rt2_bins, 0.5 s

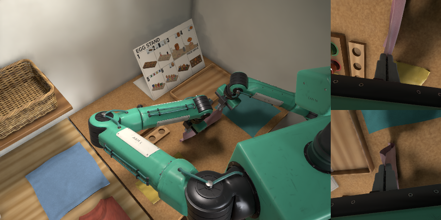R 559 -98 120, 21 10 -97, -91 -33 -23, 2. L 491 99 116, 20 10 -97, -92 -32 -22, 2. Base. Camera -76 412 1070, 58 -21 -79, -33 -94 1

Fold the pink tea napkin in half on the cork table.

0 103 119 106 130 123 128 255 103 119 106 131 121 128 255 128 128 128
